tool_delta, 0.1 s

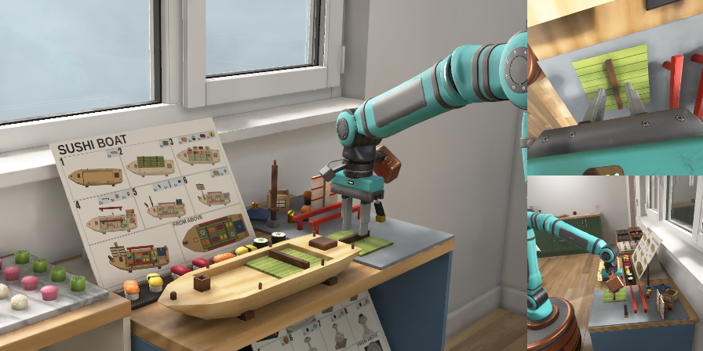R 213 550 1664, 0 100 0, -72 0 70, 34. Camera 596, 1 25 97, 100 -2 0

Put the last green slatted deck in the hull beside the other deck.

R500500514
